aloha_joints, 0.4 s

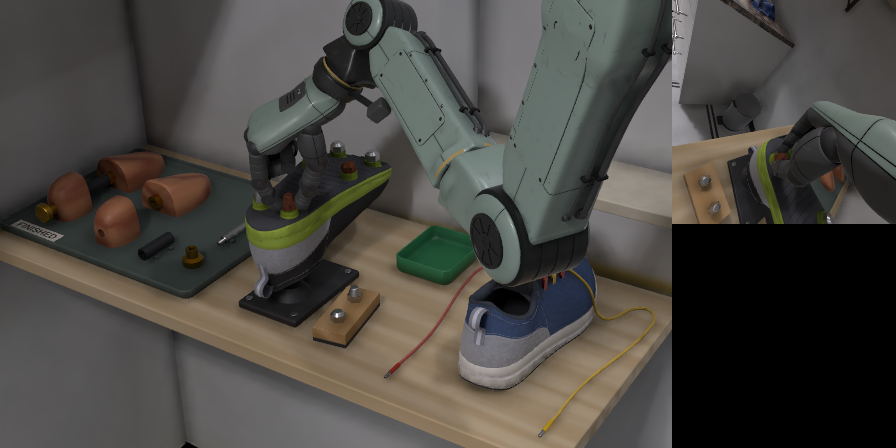R joints 32 14 102 31 -93 -63, 576 -186 975, 9 -12 -99, 81 59 0, 4, tips 21 40 149, 21 71 150, 9 54 76, -13 51 67. Torso joints 754. Camera -183 850 1647, 48 -73 -49, -85 -53 -4
[0.567, 0.252, 1.787, 0.544, -1.632, -1.101, 0.03, 0.021, 0.040, 0.149, 0.021, 0.071, 0.150, 0.009, 0.054, 0.076, -0.013, 0.051, 0.067, 0.754]

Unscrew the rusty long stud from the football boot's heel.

[0.598, 0.412, 1.543, 0.708, -1.892, -1.636, 0.00, 0.021, 0.058, 0.143, 0.024, 0.054, 0.144, 0.008, 0.053, 0.076, -0.013, 0.051, 0.068, 0.754]
